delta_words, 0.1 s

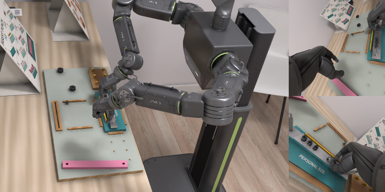R -6 1146 1399, 0 100 0, -97 0 -26, 9, tips 13 23 104, 14 52 105, 5 37 59, -8 34 53, -18 34 48. L -12 1035 1144, -1 100 0, 91 1 -42, 18, tips 12 -18 104, 13 -60 106, 6 -37 62, -9 -34 55, -18 -33 50. Base. Camera 1208, 8 62 78, 99 -14 0

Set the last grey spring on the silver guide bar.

R open 1t500500500i499504500m500500502r500500502l500500501 L right 0 open 1t500500500i500500500m500500500l501500500
